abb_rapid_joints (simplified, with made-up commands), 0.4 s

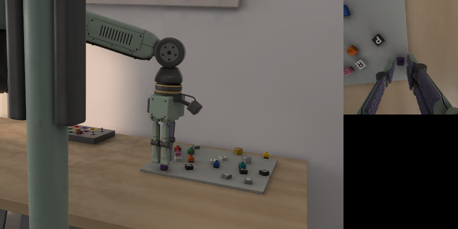R joints -47 106 96 125 80 76 23, 606 -103 767, 0 0 -100, -99 16 0, 25. Torso joints 582. Base. Camera -241 -390 1027, 94 30 -18, 32 -95 6
MoveAbsJ [-46.8,106.0,96.4,125.3,80.4,75.7,23.0], v10, fine, tool0;
g_MoveTo 24.9;
Set_torso [581.7];
Set_base [0.0,0.0,0.0];

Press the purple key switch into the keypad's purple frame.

MoveAbsJ [-46.3,105.1,98.0,125.3,82.0,74.9,23.0], v40, fine, tool0;
Set_base [0.1,0.0,0.0];
